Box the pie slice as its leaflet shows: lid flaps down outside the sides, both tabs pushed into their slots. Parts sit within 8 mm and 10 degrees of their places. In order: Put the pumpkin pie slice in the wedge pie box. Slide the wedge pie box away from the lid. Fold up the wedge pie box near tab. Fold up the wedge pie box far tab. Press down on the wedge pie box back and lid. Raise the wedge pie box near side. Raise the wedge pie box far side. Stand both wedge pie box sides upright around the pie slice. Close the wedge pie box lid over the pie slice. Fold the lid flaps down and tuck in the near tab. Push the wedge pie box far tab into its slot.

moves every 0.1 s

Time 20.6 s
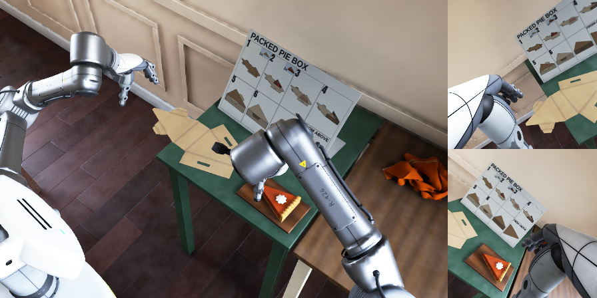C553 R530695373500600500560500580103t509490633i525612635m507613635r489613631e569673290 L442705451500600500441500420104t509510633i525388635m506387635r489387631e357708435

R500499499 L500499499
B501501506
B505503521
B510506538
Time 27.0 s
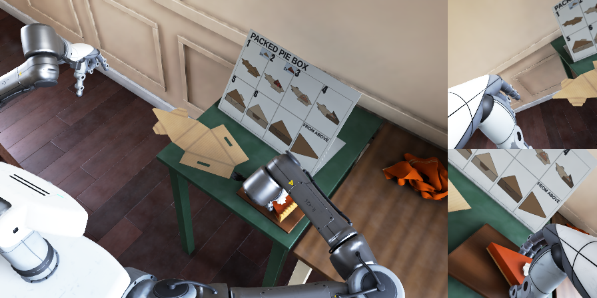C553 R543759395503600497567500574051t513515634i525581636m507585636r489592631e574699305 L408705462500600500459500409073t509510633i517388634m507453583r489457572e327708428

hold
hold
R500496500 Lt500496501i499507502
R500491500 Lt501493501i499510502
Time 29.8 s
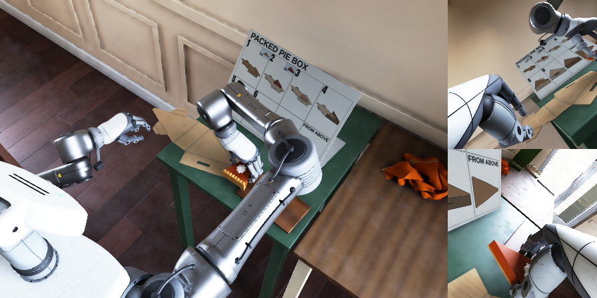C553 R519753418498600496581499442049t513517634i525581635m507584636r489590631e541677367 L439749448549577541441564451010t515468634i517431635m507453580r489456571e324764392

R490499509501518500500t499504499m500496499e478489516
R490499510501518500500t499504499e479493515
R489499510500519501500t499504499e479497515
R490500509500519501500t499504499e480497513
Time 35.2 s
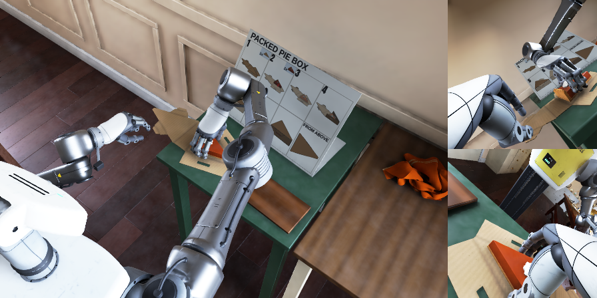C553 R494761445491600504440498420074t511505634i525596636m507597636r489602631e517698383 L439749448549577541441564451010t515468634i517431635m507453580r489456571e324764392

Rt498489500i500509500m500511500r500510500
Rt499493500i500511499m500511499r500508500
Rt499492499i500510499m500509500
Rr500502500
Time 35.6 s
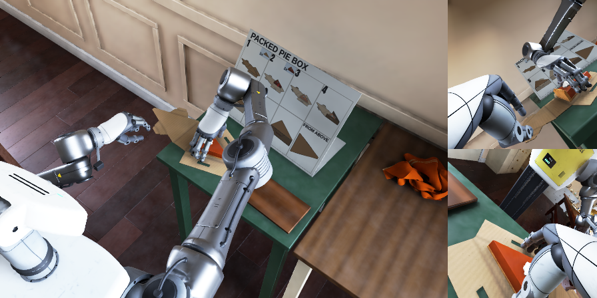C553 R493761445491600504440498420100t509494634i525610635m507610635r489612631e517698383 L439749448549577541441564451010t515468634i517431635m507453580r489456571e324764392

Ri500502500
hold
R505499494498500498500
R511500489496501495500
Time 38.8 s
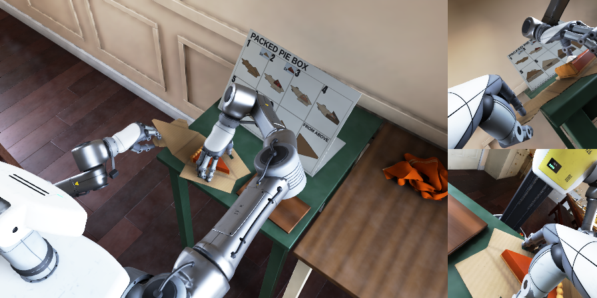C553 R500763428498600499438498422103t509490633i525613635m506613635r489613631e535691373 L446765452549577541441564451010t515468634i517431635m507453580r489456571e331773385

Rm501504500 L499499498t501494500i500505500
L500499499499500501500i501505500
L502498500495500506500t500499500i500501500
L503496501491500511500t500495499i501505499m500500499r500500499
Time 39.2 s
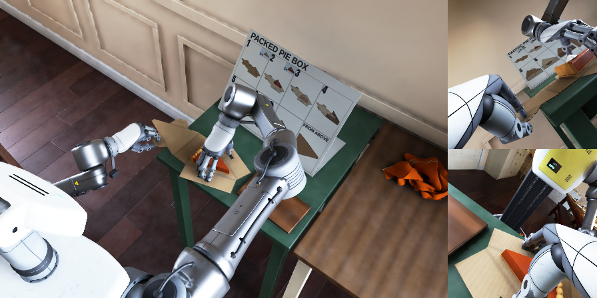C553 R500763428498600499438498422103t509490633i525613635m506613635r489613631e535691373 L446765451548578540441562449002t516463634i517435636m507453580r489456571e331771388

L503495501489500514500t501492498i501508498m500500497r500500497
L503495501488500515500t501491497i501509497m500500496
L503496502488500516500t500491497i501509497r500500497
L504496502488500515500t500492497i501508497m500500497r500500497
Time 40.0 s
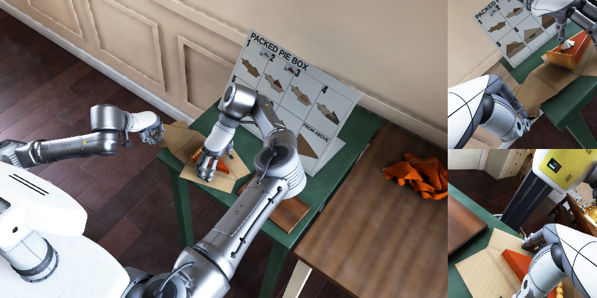C553 R500763428498600499438498422103t509490633i525613635m507613635r489613631e535691373 L447763453510599509424513436000t517457633i518443634m507453573r489456565e342746419

L506497502492500510500t500492498i501506498m500500497r500499497
L506498502494500507500t500493498i501504499m500500497
Ri499499500m501503499 L506498502t500494498i500502499m500499497r500499498
L506498502t500495498i500499500
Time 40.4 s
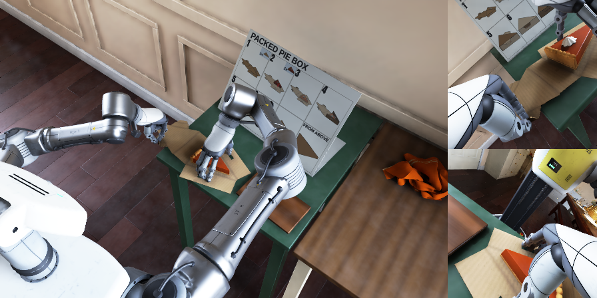C553 R500763428499600499438498422103t509490633i525612635m507613635r489613631e536691373 L449762454497600497424496435000t517458634i518444634m507452569r489455561e349740425

L505499501503500497500t500497499i499498501m500499500r500499500
Rt500503501i500498501 L505500500505500494500t500498499i499498501m500501502r500500502
Ri500499500m501502500 L503502499508500491500t501495499m500501503
Ri500498500 L501503499509500489500t500497499i500501499r500501502
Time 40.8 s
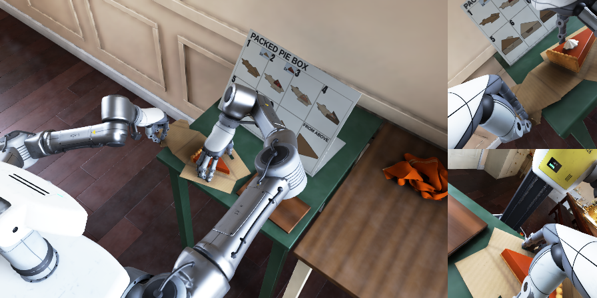C553 R500763428499600499438498422103t509490633i524612635m507613635r489613631e536691373 L450762454502600502424502435000t517459634i518441635m507452570r489454562e347744422

Rt501504501i500499500 L500502499506500492500m500500502r500501502
Rm500502500 Lt500499500i500499500m500500503r500501503
Ri501504498 L501501500t500498500i500501500
Ri501505498 Lt499503501i499496502m499500504r500501506
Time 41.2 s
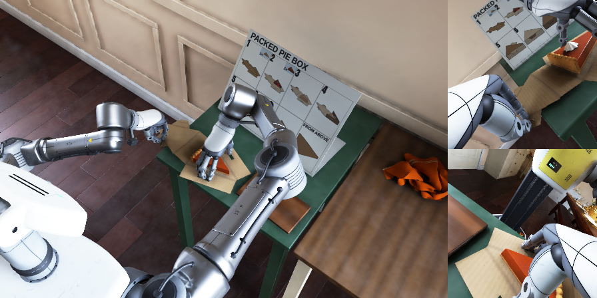C553 R500763428499600499438498422103t509490633i524608636m507613635r489613631e536691373 L451763454510599509424513436000t517458634i518442634m507452573r489456565e344747420

Rt501505500i501506498 Li499495502r500501506
Rt501504500 Lt499504501i499495502m500500503
Ri502506498m500502501 Li499494502m500500502
Rt501505502i502506498m500501501 Lm500500502
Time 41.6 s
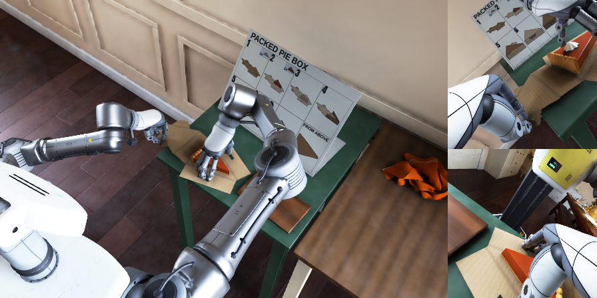C553 R500763428499600499438499422103t509490632i524611635m507614635r489613631e536691373 L451763454510599509424513436000t517461635i518441635m507453577r489457571e344747419

Li499493501m500500502
Li499493501m500500502
Ri499499500m501501500 Li499492501m500500502
R500503499i499498501 Li499492502
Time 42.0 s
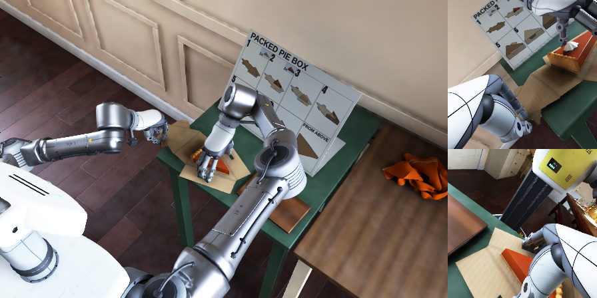C553 R500763428499600499438498422103t509491633i526614634m506613636r489613631e535691373 L451763454510599509424513436000t516462635i518440635m507453579r489457571e344747419

Rt501503501 L501497500499500501500t499503500i498489502
Ri500501500 L503488502495499504500t499507500i498484502
Rt500503500m501500500 L505482506492496507500t498509499i498486500
L507485509489493506500t499506499i500498499
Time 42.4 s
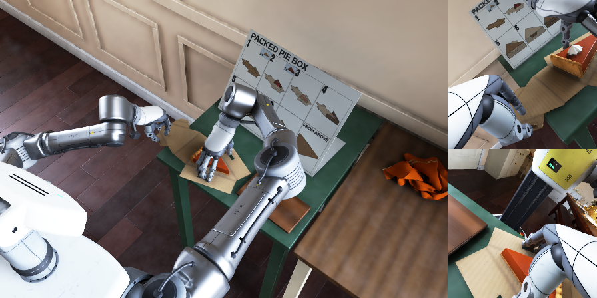C553 R500763428499600499438498422103t509491633i525612635m507614636r489613631e535691373 L451759455505600502425505434012t516468635i516426636m507452580r489457571e348742424

L509492511488490504500t500501499i500504499
Rt501504501m500499500 L510497514487488503500t500499500
Rt500503501 L511499515487487503500i500503500
L510500516488486503500
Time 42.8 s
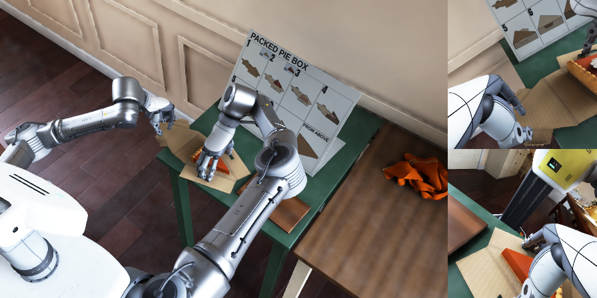C553 R500763428499600499438498422103t509491633i525612635m507614635r489613631e536691373 L455758461501598483438487423012t515469634i516430635m507453580r489457571e359738428

Rm500499500 L510500516488486502500t500499500
Rt501504501 L511501516488487502500
Rm500498500 L510501515488487502500
Ri500502500 L510501515488486502500
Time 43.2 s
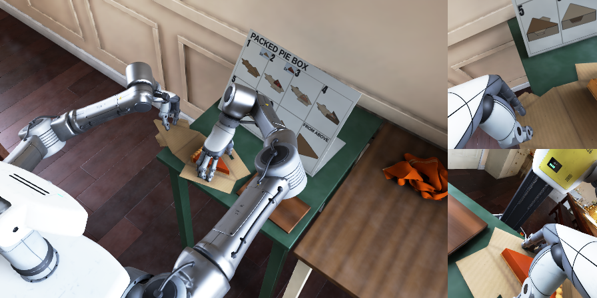C553 R500763428499600499438499422103t509491633i525612635m506614635r489613631e536691373 L460758467503593464454470416011t515469634i516430636m507453580r489457571e369735430

L510501515488486502500
L510502515488487503500
L510502515488487503500
Ri500498501 L510501515488486502500
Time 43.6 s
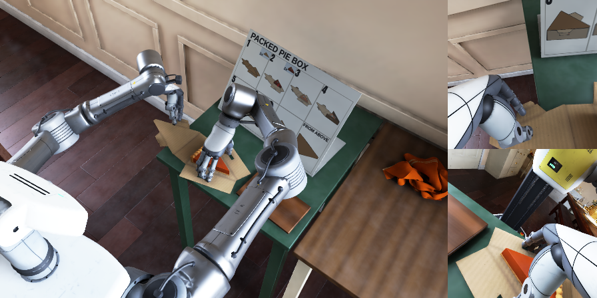C553 R500763428499600499438499422103t509491633i525613634m506613635r489613631e536691373 L464759473508585448473452417011t515469634i516430636m507453580r489457571e380730432

Ri500497501 L509502515488486502500
Ri500498501 L508504513489488502500
Ri500501500m501498501 L506508510492490502500
L504513506496494501500
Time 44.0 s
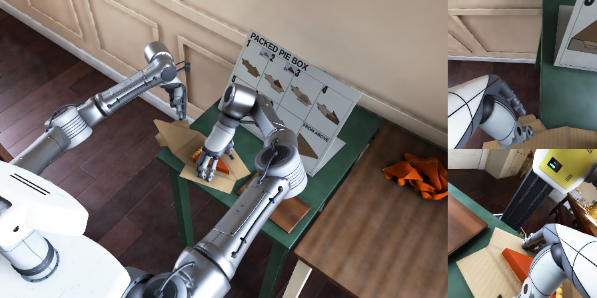C553 R500763428499600499438499422103t509491633i525612635m506613635r489613631e536691373 L468760478516576437487438422011t515469634i516430636m507453580r489457571e391725432

L501515500498497500500
L498509495
L497502493
Rm500497500
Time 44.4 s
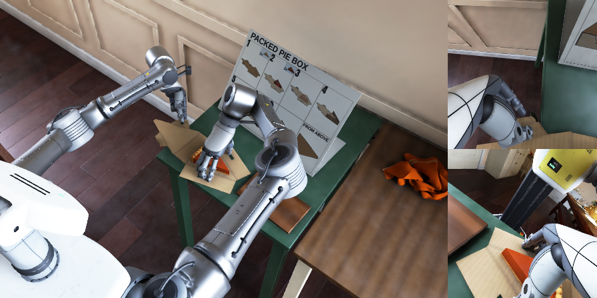C553 R500763428499600499438498422103t509491633i525612635m507613635r489613631e536691373 L468765478518574435491436424011t515468634i516430636m507453580r489457571e390728431

R500503498 L499499498
hold
Ri500502499
Lt500498500i500504500
L500499500t501496500i501506500
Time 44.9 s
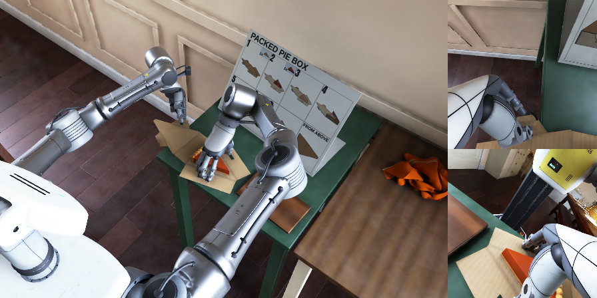C553 R500763428499600499438499422103t509491633i524611635m507612635r489613631e536691373 L468765477518574435491436424010t515468634i516431636m507453580r489457571e390728431

Ri501504499 L501499500i501506500
Rm500499501 Lt501496500i501505500
L500499499503500500500t500497500
Ri500503499 L499498498510500499500t501497501
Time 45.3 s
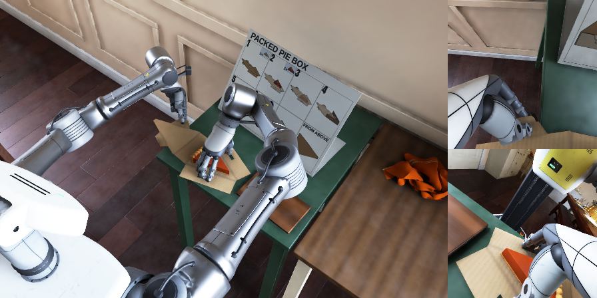C553 R500763428499600499438498422103t509491633i525612635m507612635r489613631e536691373 L468765478518574436491436424003t516464634i517437636m507453580r489457571e390728431

L499496496516500498500t500499500i500504499
Ri499500500 L499496495519500498500t500493498i501510497m500500498r500500498
Ri500499500 L499496495519500498500t501490496i502513495m500500496r500500497e480513497
Ri500498501 L500497494519500497500t500492497i501509497r500500497e481512497
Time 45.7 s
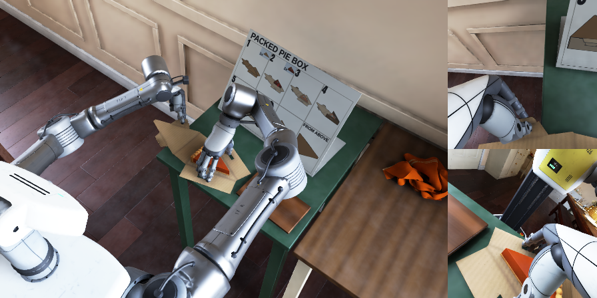C553 R500763428499600499438498422103t509491633i524613635m507612636r489613631e536691373 L468764477520589458490460409000t517460634i518443634m507453578r489456569e381734430

L500498494518500497500t500494498m500500497r500500497
L499498494518500497500t500493498i501506499m500500497r500500497
Rm501500500 L499498493518500498500t500493498i501507497m500500497r500500497
Rm500501500 L499499493517500498500t500494499i501506498m500500497r500500497
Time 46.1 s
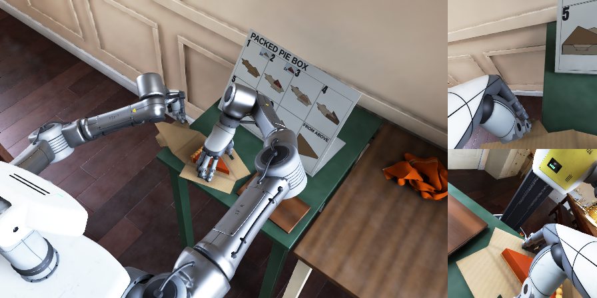C553 R500763428499600499438498422103t509491633i525612635m507612636r489613631e536691373 L468763476524596484489486402000t517458633i518444635m507452574r489456566e374740428

L499500493515500498500t500497499i501504498m500500497r500499497
L498500493512500498500t499500500i500503499m500500497
L498500493507501499500t499502501i500503500r500498499
L498500494t499503501i500502500m500500501r500499501
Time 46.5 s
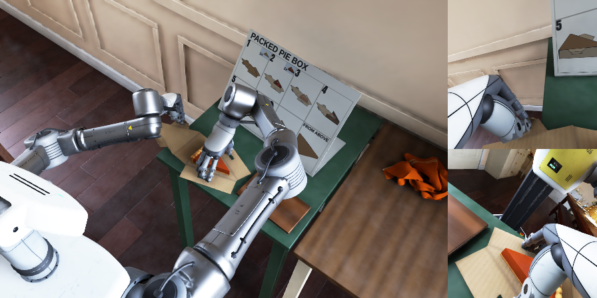C553 R500763428499600499438498422103t509491633i525612635m507612635r489613631e536691373 L467762475526597501488504401000t517458633i518442635m507452571r489455563e369744426

L499500494499500500500t499503501m500500503r500500503
L499501495495500501500i500501499m500500504r500501504
L499502496491500501500m500500504
Rm500501500 L499502499488500502500r500501503
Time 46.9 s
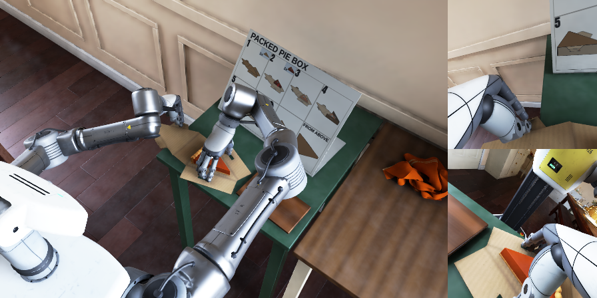C553 R500763428499600499438498422103t509492633i525612635m507612635r489613631e536691373 L466763473525597494488497401000t517459634i517440636m507452575r489456567e370743426

L499503500488500502500i500501500m500501503
L500501499493500501500t499503501r500500502
Lm500500502
Lr500500501
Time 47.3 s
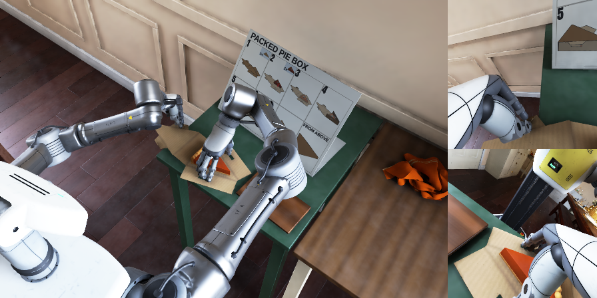C553 R500763428499600499438499421103t509492633i525612635m507613635r489613631e536691373 L466763472524596484488486402000t517461634i517440636m507453578r489456569e372742427

L499501499
L499501499501499500500m500500501r500501501
L498499496504498500500
L498498494507498500500r500500501
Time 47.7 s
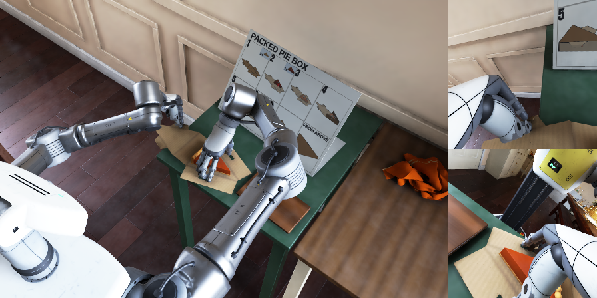C553 R500763428499600499438499421103t509492633i525612635m507613635r489613631e536691373 L466763472524596486490488401000t517460634i517440636m507453579r489457570e371742426

L498498494506498499500
Rm499500500 L498499496502498499500
L499501498495499501500
L500503499492500501500e504494504
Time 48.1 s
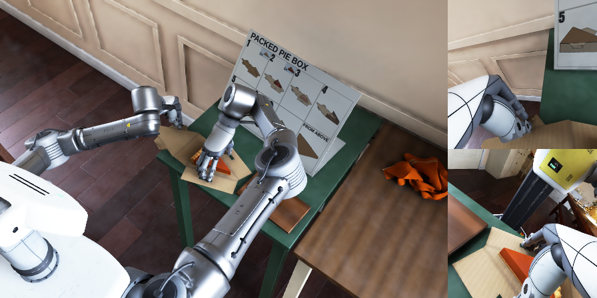C553 R500763428499600499438499421103t509492633i525612635m507613635r489613631e536691373 L465763471525596489492491401000t517461634i517440636m507453579r489456570e371744426

L500502499
hold
hold
R500504499 L500497499
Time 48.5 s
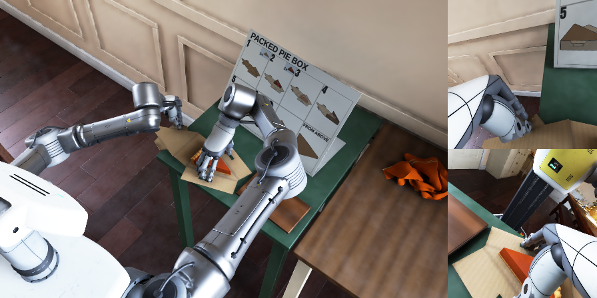C553 R500763428499600499438499421103t509492633i525612635m507613635r489613631e536691373 L465763471525596485492486401000t517461634i517439636m507453579r489456570e371742427

R500505499m499499500 L499494498
L499494497t500499500i500499499m500500501r500500501
L499496496t500499500
Rm499498501 L499499496
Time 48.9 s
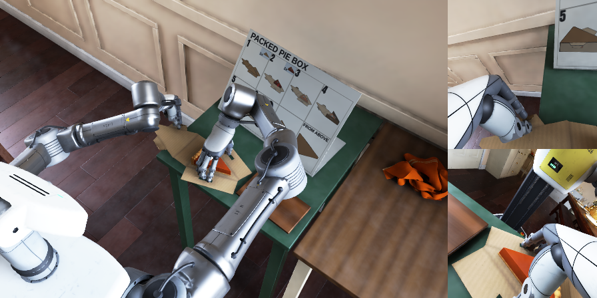C553 R500763428499600500438499421103t509492633i525612635m507614635r489613631e536691373 L465761470525596485492487401000t517461634i517437636m507453579r489456571e371742427

L499502496
L499504497i501504499
Rm499498501 L500505498i501505498
Li501506498
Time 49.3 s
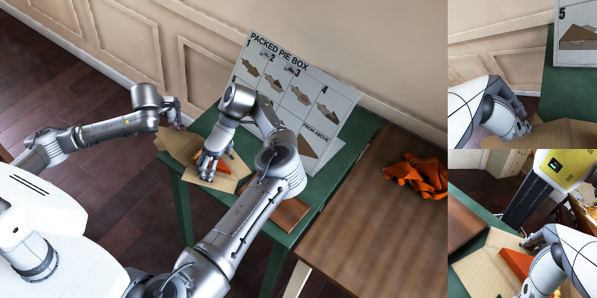C553 R500763428499600499438499421103t509492633i525612635m507613635r489613631e536691373 L464763469525596485492487401000t517461634i517435636m507453580r489456571e370743426

L500502499
Rm499498501 Li500506499
Li500507499
L500499498t500503500i500504499
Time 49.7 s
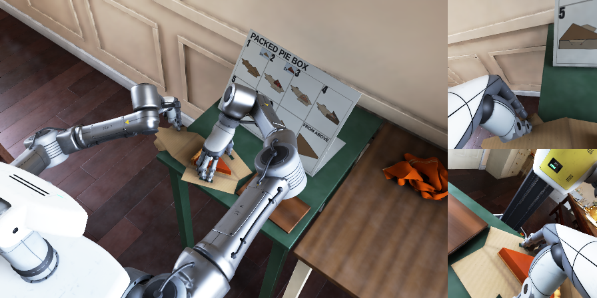C553 R500763428499600499438499421103t509492633i525612635m507613635r489613631e535691373 L465763469525596485492487401000t517461634i517436636m507453580r489456571e370743426

L499491496504499500500t499507500i500500498
Rm499497501 L499483493509500500500t498510500i499495498
L502482488509506500500t498509500i499492498
L504488486506511501500i499493499
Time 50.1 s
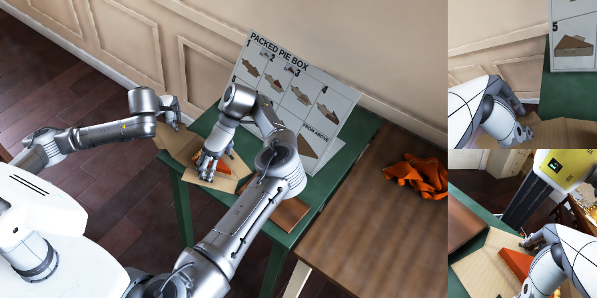C553 R500763428499600499438499421103t509492633i525612635m507613635r489613631e535691373 L465757466524597494487497401015t515471634i516427635m507453580r489456571e369742427

L503494491503508501500i500496499
L502498496
Li501502499
Li501503500
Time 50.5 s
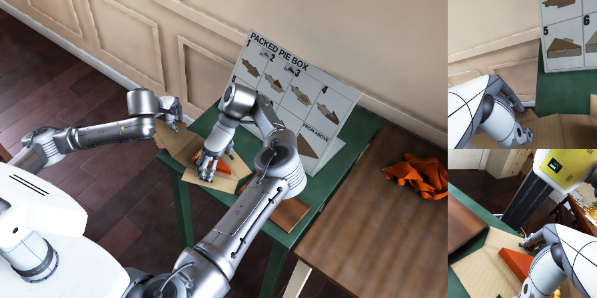C553 R500763428499600499438499421103t509492633i525612635m507613635r489613631e535691373 L465756464523597495482499402018t515472634i516422634m507453580r489456571e368742427

Li501505500
Li500505500
Li500506500
Li500506500
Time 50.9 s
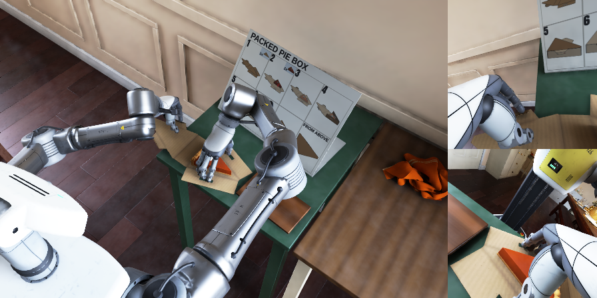C553 R500763428499600499438499421103t509492633i525612635m507613635r489613631e535691373 L465756464523597494482499402018t515472634i516423635m507453580r489456571e368742427

L500500500i500507500
L501501502
L501502504i501507499
L502502505
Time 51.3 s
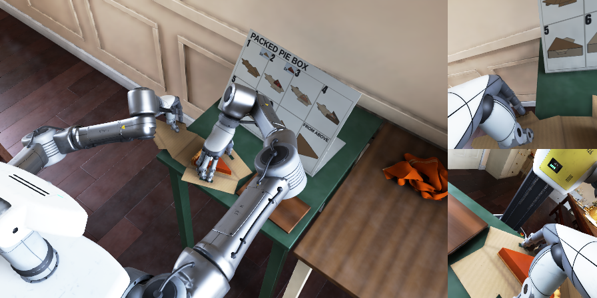C553 R500763428499600499438499421103t509492633i525612635m507613635r489613631e535691373 L466757466523597494482498402016t515472634i516428635m507453580r489456571e368742427

L502501505
L501500503i500501500
Rm498496500 Li499497501
Li499496501
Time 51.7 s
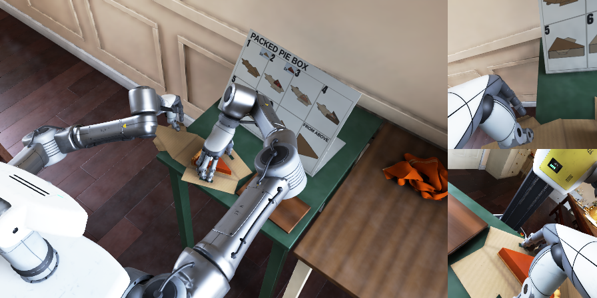C553 R500763428499600499438499421103t509492633i525612635m506613635r489613631e535691373 L466757467523597494482498402015t515472634i516429635m507453580r489456571e369741427

hold
Rm499497501
L500500500
hold
L500501500
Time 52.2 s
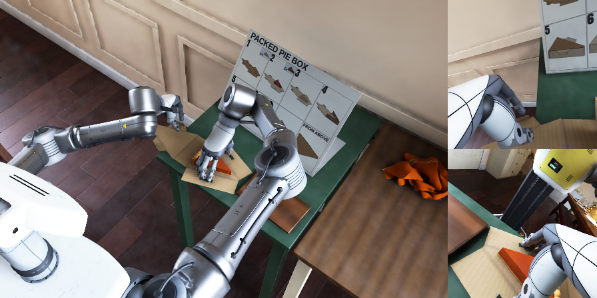C553 R500763428499600499438499421103t509492633i525612635m506613635r489613631e535691373 L466757467523597494482499402016t515472634i516427636m507453580r489456571e369741427

hold
hold
L500499500
hold
hold
hold
Rm500497501
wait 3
R500497499 L502491495500504500500
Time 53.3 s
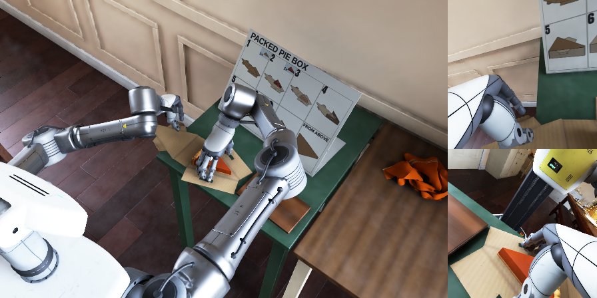C553 R500763428499600499438499421103t509492633i525612635m506613635r489613631e535691373 L466757467523597494482498402016t515472634i516427636m507453580r489456571e369742427

R501488498499500500500 L504484490501509501500
R505479493499497500500t500499500m500498501 L505487486501513501500
R510475487500494500500t499496500m500501500 L506494482501515501500
R522480478m500503499 L507497480502517501500e496494502
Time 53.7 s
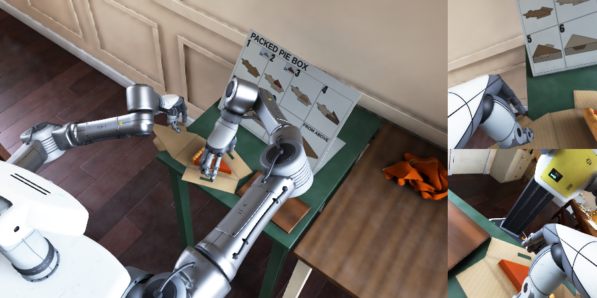C553 R503755424499600499443498418103t509491633i525612635m506611636r489613631e538686371 L469753461520598492463500407016t515472634i516427636m507453580r489456571e368739428

R532488474 L507498481502516502500
R524495481t500499500 L504499487501510501500
R509499492
L499500500
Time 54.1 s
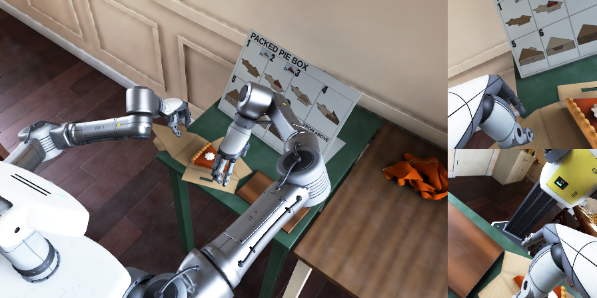C553 R512753418499600499443498418103t509490633i525612635m506613635r489613631e546683364 L470753457517598491452501412016t515472634i516427636m507453580r489456571e366738429

hold
hold
hold
hold
L499499499
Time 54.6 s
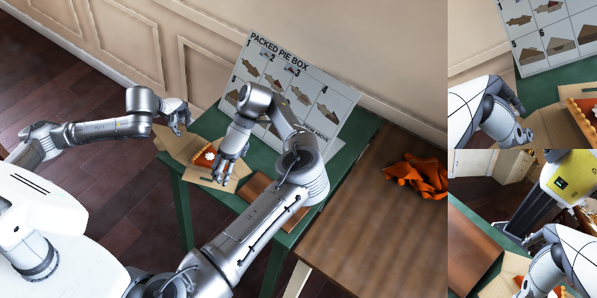C553 R512753418499600498442498418103t509490633i525612635m506613635r489613631e545683364 L470753457518598491452500412016t515472634i516427636m507453580r489456571e367738429

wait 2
L500499499
hold
Lt500501500i500497500m500500501
Lt498509502i500488502m499501511r500501505
Lt496522502i501476502m498488535r499500525
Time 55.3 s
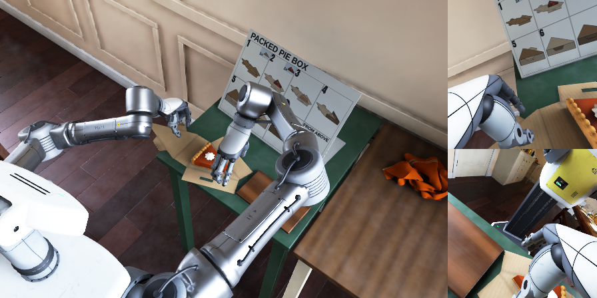C553 R512753418499600498443498418103t509490633i525612635m506613635r489613631e545683364 L470753457518598491452500412020t514474635i516423636m507453583r489457572e367738429

Lt495528500i504469500m497457551r498472553
Lt496528497i505476498m499443543r498442554
Li507485497m501453520r500440533
Li505493498m502476502r501460508
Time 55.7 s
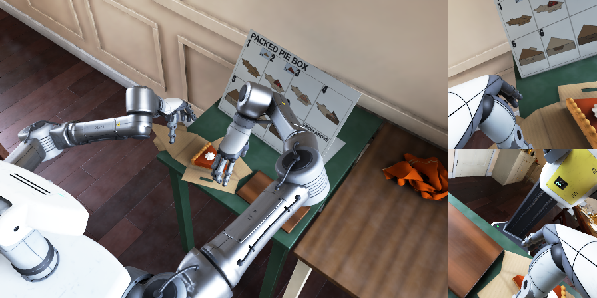C553 R512753418499600498442498418103t509490633i525612635m506613635r489613631e545683364 L470753457518598491452500412098t509508634i523390635m505398636r488402633e367738429

Lt500504499m502486499r501482498
Lr501489499
hold
Ri499500500m500494500r500499500 Lr500496500
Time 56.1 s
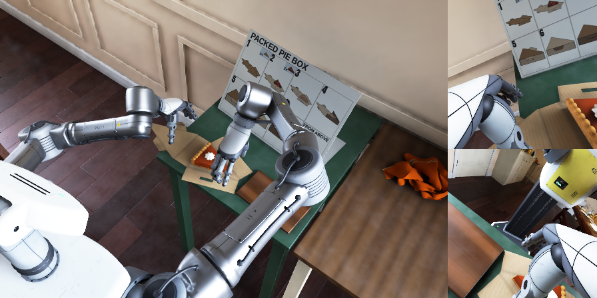C553 R512753418499600498442498418103t509490633i525612635m506613635r489613631e545683364 L470753457518598491452500412104t509510633i524388635m507388635r489388632e367738429

Ri496500500m499470495r499481501
Ri494500500m499444474r499449488
Ri493500500m500445454r500434456
Rm502466453r501452446
